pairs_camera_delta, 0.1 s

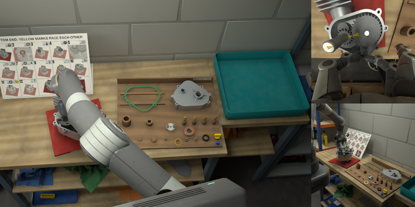R -317 76 1472, -4 52 85, 100 -3 6, 9, tips 0 -19 159, 30 100 174, 0 14 160, -30 100 174. Base. Camera 1441, 4 -54 -84

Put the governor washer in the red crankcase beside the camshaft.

position x=-1 y=+4 z=+7 rotation rx=-0.2 ry=-0.1 rz=+0.1 grip=-9 thumb thumb_x=+0 thumb_y=+4 thumb_z=-2 index index_x=+0 index_y=+0 index_z=+0 middle middle_x=+0 middle_y=-5 middle_z=-2 ring ring_x=+0 ring_y=+1 ring_z=-1
